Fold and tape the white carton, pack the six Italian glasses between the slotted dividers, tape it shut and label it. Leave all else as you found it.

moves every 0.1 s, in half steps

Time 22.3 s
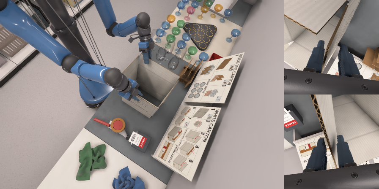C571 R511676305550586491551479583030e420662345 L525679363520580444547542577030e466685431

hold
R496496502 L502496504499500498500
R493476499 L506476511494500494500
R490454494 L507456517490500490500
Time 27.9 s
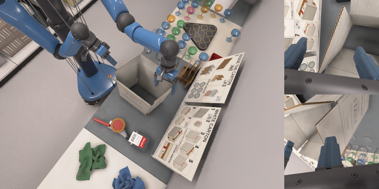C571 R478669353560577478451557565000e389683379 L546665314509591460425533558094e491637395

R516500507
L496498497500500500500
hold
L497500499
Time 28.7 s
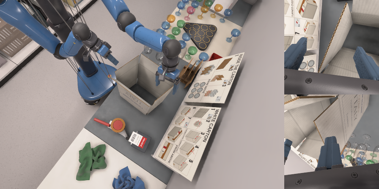C571 R479669353561576479450557565000e390682379 L547665314509591460425533557094e492636396

R500498504
L498498501
hold
hold
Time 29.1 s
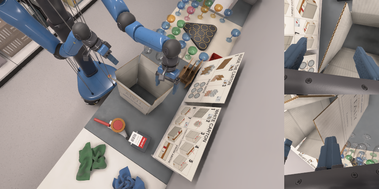C571 R479669353561576479450557565000e390682379 L547665314509591460425533557094e492636396

R518516529 L505536497
R537532550 L509570495
R545538528 L503580501
R544536489 L491568509
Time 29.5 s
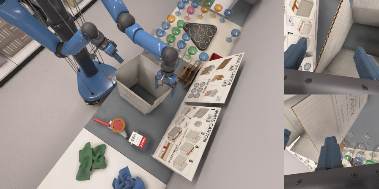C571 R486675359561577479450557565000e391683382 L547679314509591460425532557094e491639397

R543518467 L473538522
R541498463 L459504529501502502500
R541492466 L454492532508502510500
R539498467 L456494531511500517500
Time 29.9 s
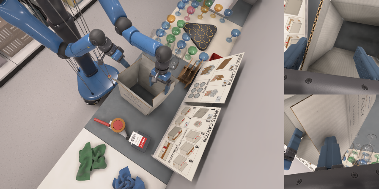C571 R496676352561577480450557565000e397680379 L539681320505593463424527559094e487649401

R540504469 L458500532512500518500
R540512469 L460506531512500518500
R535520472 L462512530513500520500
R530530476 L464518526515502519500
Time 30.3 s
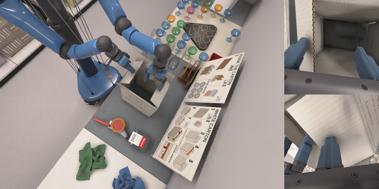C571 R503680346560577480450557565000e402677376 L531682327492595471421511560094e487650402

R523546483 L466524526515502519500
R516558487 L467528523511500517500
R508558493 L473536522508500510500
R504548498 L476542518
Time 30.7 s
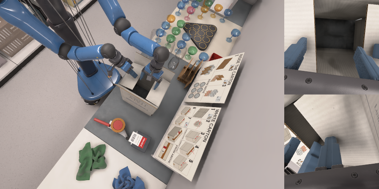C571 R507690343562576479451558565000e401677376 L525688332484596478421501561094e486652403

R504532498 L482540512
R504520498 L489534506
L495520503
L498508501
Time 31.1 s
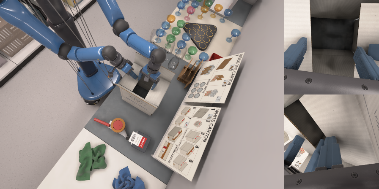C571 R507693343561576479450558565000e400678376 L523694333484596478421501561094e483657405

hold
hold
R463478511500496500500 L502502504501486502500
R426454523500490500500 L506502506501474502500
R411442524500486500500 L506502506501482502500
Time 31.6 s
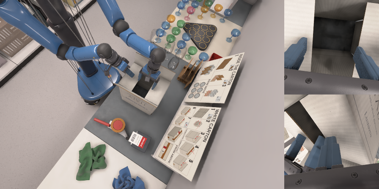C571 R499688345562576481448558563000e395680377 L523694333485596477416500554093e482658406

R412446519503486501500
R417472491514492504500 L501502502500498500500
R428498460526498506500
R438518438533502507500 L504504498
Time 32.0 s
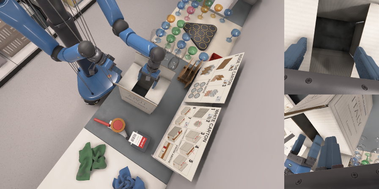C571 R481681343562578493444551565000e387683374 L523694334485596476414500551094e482659407

R449530428535504506500
R456534424535504506500
R458532425535506506500
R474524432536506508500
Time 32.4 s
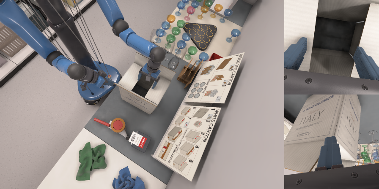C571 R471688327559580512444529578000e385682365 L523694334485596476414499551094e482658407

R497512440535506506500
R524498448535506506500
R547486456535506506500
R560480460535506506500
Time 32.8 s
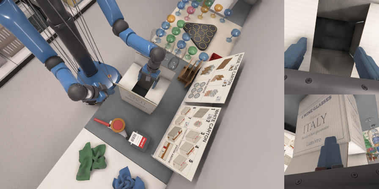C571 R475688315556576532447503585000e392673351 L523694334485596477414499551094e482658407

R565478464535506506500
R567476463535506506500
R564476463533506507500
R553478468528506505500
